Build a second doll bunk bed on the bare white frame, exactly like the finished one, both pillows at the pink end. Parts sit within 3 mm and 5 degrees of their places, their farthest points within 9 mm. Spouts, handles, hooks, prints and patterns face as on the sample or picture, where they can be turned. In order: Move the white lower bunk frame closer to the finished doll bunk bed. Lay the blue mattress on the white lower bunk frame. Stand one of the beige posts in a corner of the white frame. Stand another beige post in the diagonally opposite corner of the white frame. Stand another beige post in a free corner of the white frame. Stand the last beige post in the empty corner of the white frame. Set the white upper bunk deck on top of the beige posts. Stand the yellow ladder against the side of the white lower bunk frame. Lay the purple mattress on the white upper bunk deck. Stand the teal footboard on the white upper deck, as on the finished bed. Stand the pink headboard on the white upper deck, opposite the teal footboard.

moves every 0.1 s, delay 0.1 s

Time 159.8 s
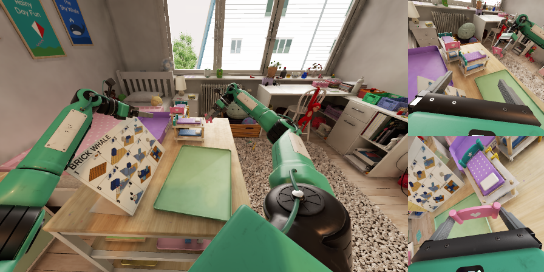C534 R502593444430571491525536590107e576576367 L430566400556547568577500437110e404571277 E455534

R483502533525488513500
R486507529523489511500
R489511524519492509500
R493512516513495506500
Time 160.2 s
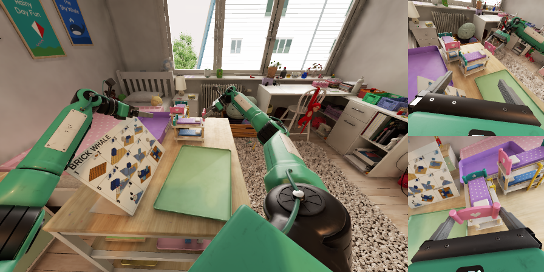C534 R496595455419559501506507600107e568580369 L430566400556547568577500437110e404571277 E455534

R496510509506498503500
R499506505502500501500
hold
hold
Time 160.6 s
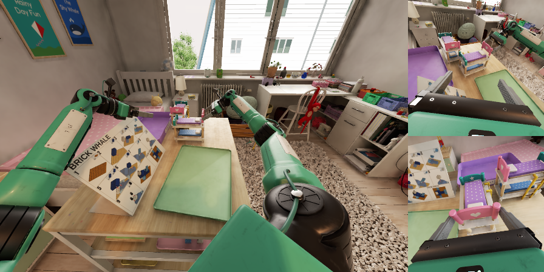C534 R495597457418557503504500600107e567581369 L430566400556547568577500437110e404571277 E455534

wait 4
R500503502
R500505501
R500506501
R500507502
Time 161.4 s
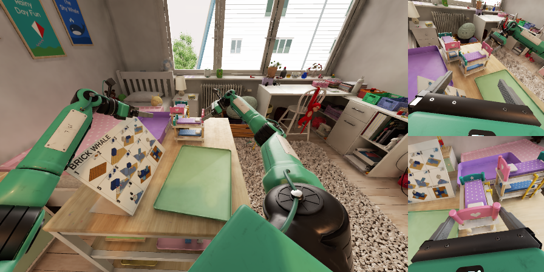C534 R495597457418557503504501600107e568582369 L430566400556547568577500437110e404571277 E455534

R500508502
R500508502
R500507503
R500507503
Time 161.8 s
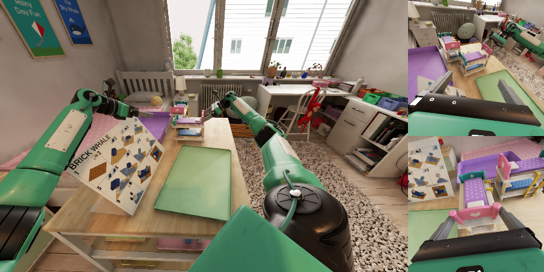C534 R495599457418556503504500600107e568582369 L430566400556547568577500437110e404571277 E455534

R500507502
hold
hold
hold
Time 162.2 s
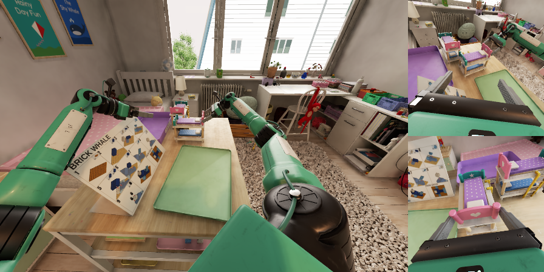C534 R495600457417556503504500600107e568583369 L430566400556547568577500437110e404571277 E455534

R500506503
R500508502
R500512502
R500514502
R500513503
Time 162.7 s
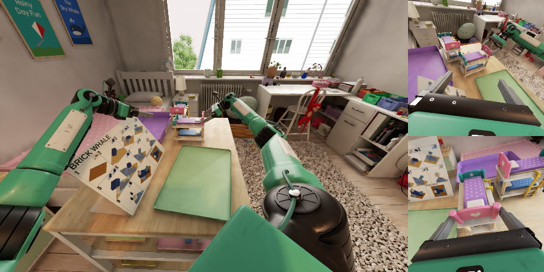C534 R495602457417556503504500600107e568584369 L430566400556547568577500437110e404571277 E455534

R499511502
R499510502
hold
hold
